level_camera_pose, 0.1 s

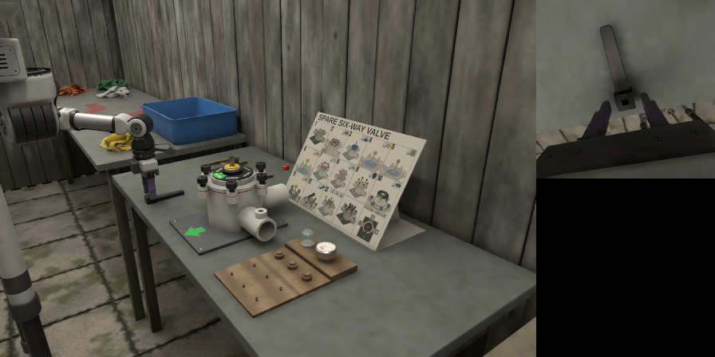R -403 515 1219, -1 100 0, 53 0 -85, 52. Base. Camera 1310, -1 37 93, 100 3 0
R399629555499600500553500415052 B500500500

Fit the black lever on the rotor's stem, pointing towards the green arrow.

R399632555499600500554500416052
